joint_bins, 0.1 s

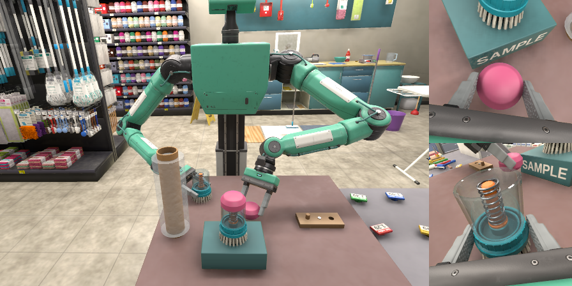R joints -8 45 -34 118 -90 22 -64, 410 -103 36, 43 85 -29, 89 -46 -1, 75. L joints 58 42 -89 117 -154 57 58, 550 78 62, 55 -34 -77, -52 -85 1, 65. Torso joints 875. Camera 1229 32 573, -92 -9 -38, -9 100 -3

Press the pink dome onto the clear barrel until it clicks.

128 128 128 128 128 128 128 162 135 126 129 136 138 132 122 128 128
